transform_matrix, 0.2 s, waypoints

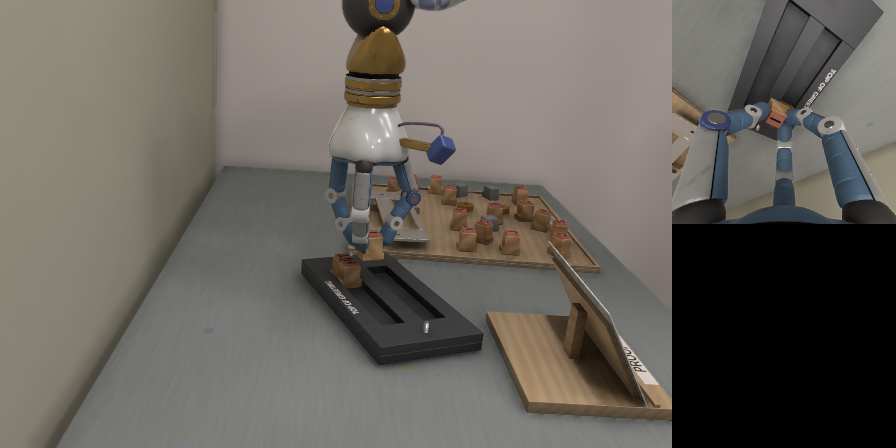R 645 50 79, -2 0 -100, 93 36 -1, 14, tips 0 -26 146, 8 5 146, -8 5 146. Base. Camera 694 803 347, -2 -95 -32, -100 0 6
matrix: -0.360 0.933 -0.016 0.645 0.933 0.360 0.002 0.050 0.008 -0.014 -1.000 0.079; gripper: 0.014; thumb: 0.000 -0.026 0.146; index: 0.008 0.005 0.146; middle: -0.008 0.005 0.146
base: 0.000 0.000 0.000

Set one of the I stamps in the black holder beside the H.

matrix: -0.368 0.930 -0.008 0.659 0.930 0.368 0.005 0.063 0.008 -0.006 -1.000 0.078; gripper: 0.000; thumb: 0.000 -0.019 0.143; index: 0.005 0.001 0.144; middle: -0.006 0.000 0.144
